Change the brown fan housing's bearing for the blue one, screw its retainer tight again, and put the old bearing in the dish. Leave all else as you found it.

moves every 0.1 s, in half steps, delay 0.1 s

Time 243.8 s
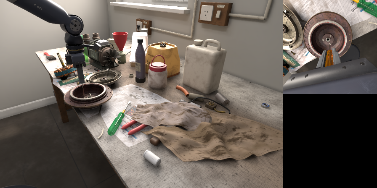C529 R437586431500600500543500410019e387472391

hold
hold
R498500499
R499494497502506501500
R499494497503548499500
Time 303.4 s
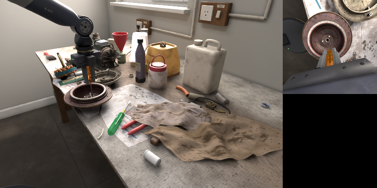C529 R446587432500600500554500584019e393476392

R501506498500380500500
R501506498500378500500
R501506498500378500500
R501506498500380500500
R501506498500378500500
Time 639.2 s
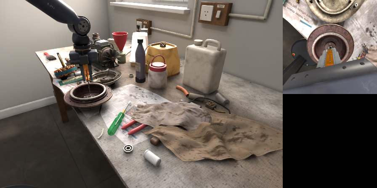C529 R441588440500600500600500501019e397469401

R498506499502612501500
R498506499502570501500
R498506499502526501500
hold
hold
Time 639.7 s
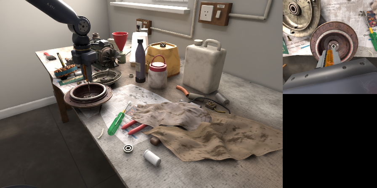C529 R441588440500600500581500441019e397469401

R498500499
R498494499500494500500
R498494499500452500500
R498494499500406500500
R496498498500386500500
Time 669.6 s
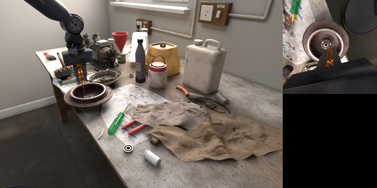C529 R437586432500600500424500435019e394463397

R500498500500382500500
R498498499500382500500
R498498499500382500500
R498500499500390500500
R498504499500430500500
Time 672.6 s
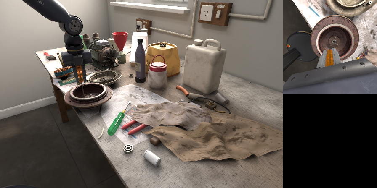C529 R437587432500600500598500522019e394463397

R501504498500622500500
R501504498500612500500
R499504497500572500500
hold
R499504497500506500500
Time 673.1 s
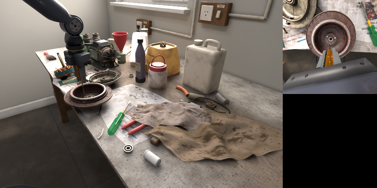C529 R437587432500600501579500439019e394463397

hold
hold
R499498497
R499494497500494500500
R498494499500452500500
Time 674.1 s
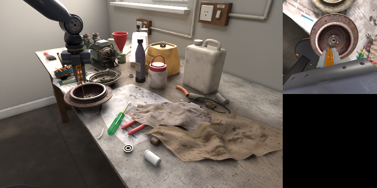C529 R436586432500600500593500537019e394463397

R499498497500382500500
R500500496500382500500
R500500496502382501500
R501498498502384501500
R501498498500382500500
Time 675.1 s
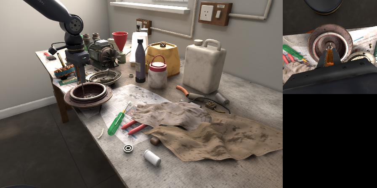C529 R437586431500600500413500550019e394463396

R500498500500382500500
R500498500500382500500
R500498500500382500500
R500500500500382500500
R498500499501384498500
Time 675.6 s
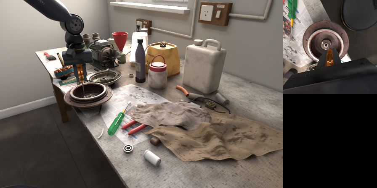C529 R437586432500600500417500444019e394463397

R498498499501382498500
R498498499500380500500
R498498499500382500500
R498498499500382500500
R498498499500390500500
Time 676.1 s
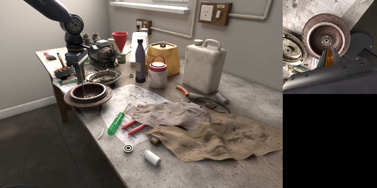C529 R437586432500600500515500401019e394463397

R498504499500432500500
R499508497500486500500
R499506497500546500500
R499504497500594500500
R500504496500616500500
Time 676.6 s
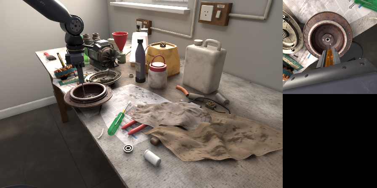C529 R437587432500600500510500400019e394464397

R500504496500620500500
R500504496500620500500
R500504496500622500500
R500504496500622500500
R499504497500620500500
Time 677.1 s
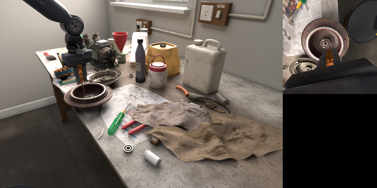C529 R437587432500600500421500439019e395464397

R499504497500620500500
R497506496500622500500
R497506496500622500500
R499506497500620500500
R499506497500620500500
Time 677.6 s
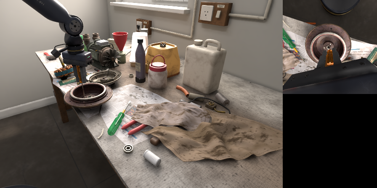C529 R437587431500600500416500554019e394463397

R499506497500620500500
R498506499500620500500
R498506499500622500500
R498506499500620500500
R498506499500620500500
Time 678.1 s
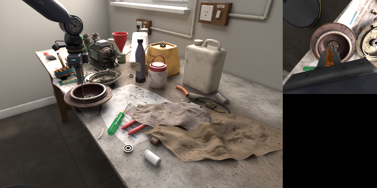C529 R437587432500600500512500599019e394464397

R498506499500622500500
R498506499500620500500
R499506497500620500500
R499506497500620500500
R501506498500620500500
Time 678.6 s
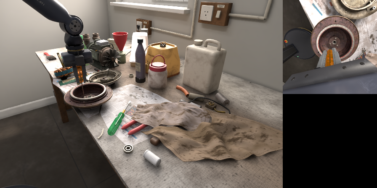C529 R437587432500600500595500532019e394464397

R500506500500622500500
R500506500500622500500
R501506498500612500500
R499506497501570498500
hold
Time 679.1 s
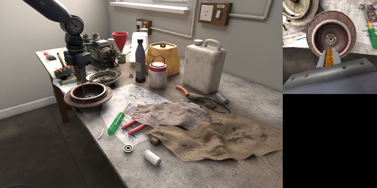C529 R437587432500600500582500443019e395464397

R499506497500506500500
hold
hold
R499500497
R499494497500492500500
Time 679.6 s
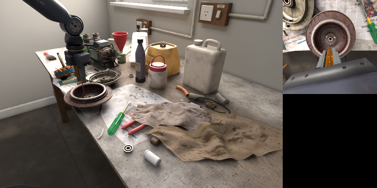C529 R437587432500600500579500439019e394464397

R499494497500450500500
R499496497500406500500
R498498499500386500500
R498498499500384500500
R499498497500382500500
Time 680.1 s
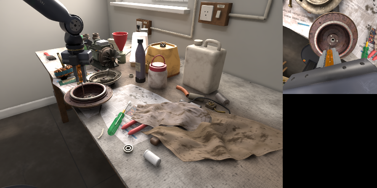C529 R437586432500600500599500515019e394463397

R500498496500382500500
R500498496502382501500
R499498497502382501500
R499498497500382500500
R499498497500382500500
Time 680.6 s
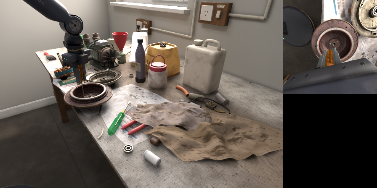C529 R437586432500600500530500595019e394463397

R499498497500382500500
R499498497500382500500
R501498498500382500500
R501498498500380500500
R501500498500382500500
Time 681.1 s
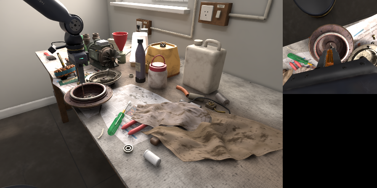C529 R437586431500600500435500576019e394463397

R501500498500382500500
R501498498500382500500
R500498500500382500500
R500498500502382501500
R498498499500384500500
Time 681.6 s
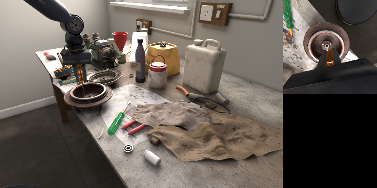C529 R437586432500600500403500474019e394463397

R498498499501382498500
R498498499500380500500
R498498499500382500500
R498500499500382500500
R498498499500380500500
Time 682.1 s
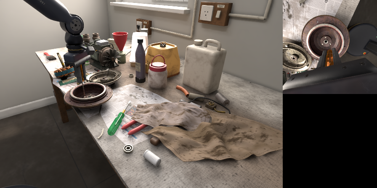C529 R437586432500600500481500402019e394463397

R498498499502390501500
R498504499502432501500
R499510497500486500500
R499506497500546500500
R501506498501594498500
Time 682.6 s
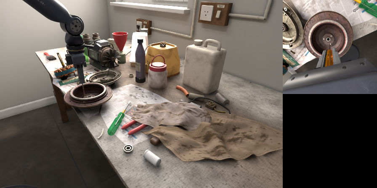C529 R437587432500600500530500404019e395464397

R501506498500616500500
R502506496500620500500
R502506496500620500500
R500504496500620500500
R499504497498620499500
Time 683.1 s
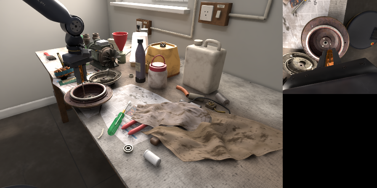C529 R437587432499600501428500430019e395464397

R499504497498620499500
R499504497500620500500
R500504496500620500500
R497504496500622500500
R497504496500620500500
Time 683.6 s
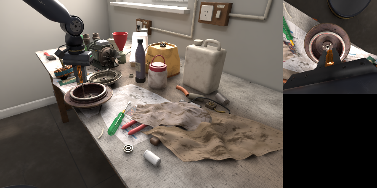C529 R437587431500600500406500534019e395464397

R497504496500620500500
R497504496500620500500
R498504499500620500500
R498506499500622500500
R498506499500620500500
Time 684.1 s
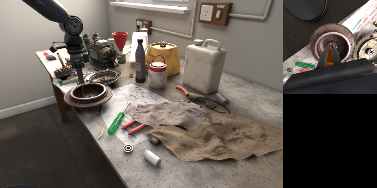C529 R437587432500600500491500600019e394464397

R498506499500620500500
R498506499500620500500
R498506499500620500500
R498506499500620500500
R498506499500622500500
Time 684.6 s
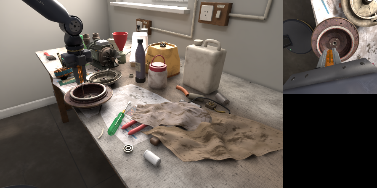C529 R437587432500600500585500552019e394464397

R499506497500620500500
R501506498502622501500
R501504498500620500500
R500504500500610500500
R499504497500570500500
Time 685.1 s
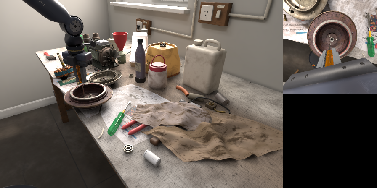C529 R437587432500600500590500456019e394464397

R499504497500526500500
hold
R499504497500502500500
hold
R499500497
R499494497500494500500
R499494497500452500500
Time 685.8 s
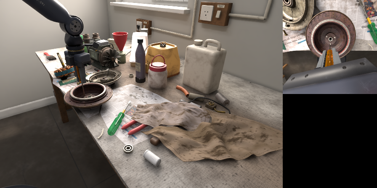C529 R437587432500600500580500439019e394464397

R498496499500406500500
R498498499500386500500
R499498497501382498500
R499498497501384498500
R499498497500382500500
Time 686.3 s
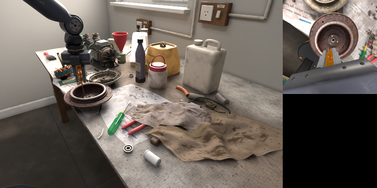C529 R437586432500600500596500526019e394463397

R499498497500382500500
R500498496500384500500
R500498496500384500500
R499498497500382500500
R499498497500380500500
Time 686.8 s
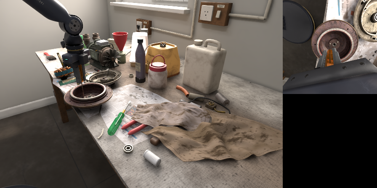C529 R437586431500600500519500598019e394463396

R501498498500380500500
R501498498500382500500
R501498498500382500500
R501500498500382500500
R501500498500382500500
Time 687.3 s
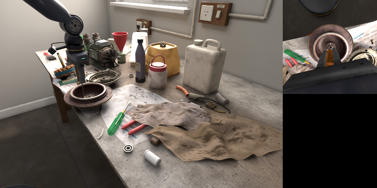C529 R437586431500600500427500568019e394463396

R498498499500382500500
R498498499501382498500
R500498500501382498500
R500498500500384500500
R500498500500382500500
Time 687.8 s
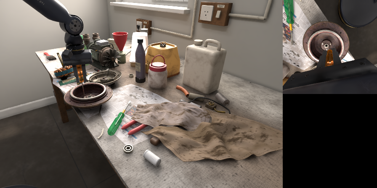C529 R437586432500600500407500464019e394463397

R498498499500380500500
R498498499500382500500
R498500499500382500500
R498500499500382500500
R498500499501390498500
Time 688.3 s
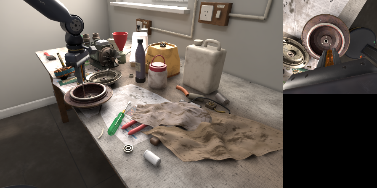C529 R437586432500600500493500400019e394464397

R498504499501432498500
R499508497500484500500
R499506497502546501500
R500506496502594501500
R499506497500616500500
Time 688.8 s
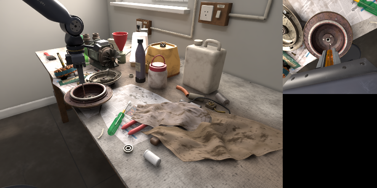C529 R437587432500600500530500404019e395464397

R499506497499622502500
R499506497500620500500
R499506497500620500500
R499506497500622500500
R499506497502622501500
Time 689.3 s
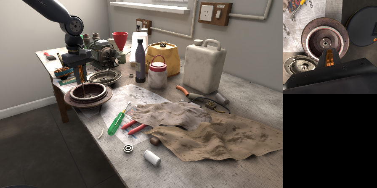C529 R437587432500600500421500439019e395464397

R499504497502620501500
R499504497500620500500
R499504497500622500500
R499504497501620498500
R499504497501622498500
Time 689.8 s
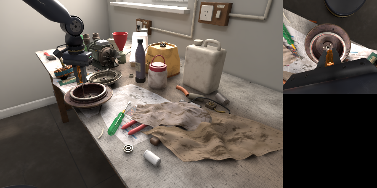C529 R437587431500600500410500544019e395464397

R498504499500622500500
R498504499500622500500
R498504499500620500500
R498504499501622498500
R498504499500622500500
